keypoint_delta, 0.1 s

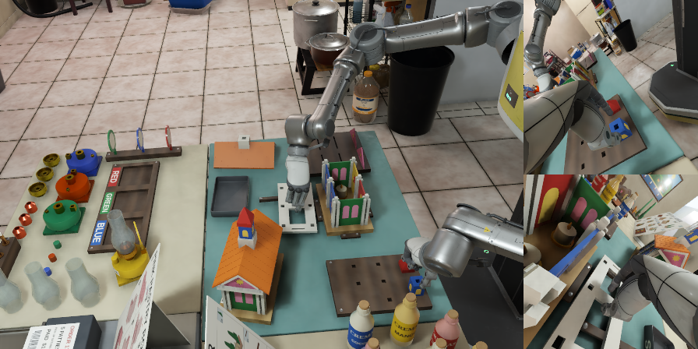R 56 977 1034, -17 99 -1, 0 -1 -100, 13, tips 15 30 134, 16 73 135, 7 47 80, -11 44 71. L 337 931 716, 0 100 0, 7 0 -100, 22, tips 14 -24 134, 16 -77 135, 7 -47 80, -11 -44 71. Base. Camera 1008, -3 64 77, 100 5 0

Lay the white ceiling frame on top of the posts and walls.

R500507500500500492500501506t501504500i500495500m500500500r500500500 L500500500500500495499500504t501499500i500500500m500500500r500500500 B500500500
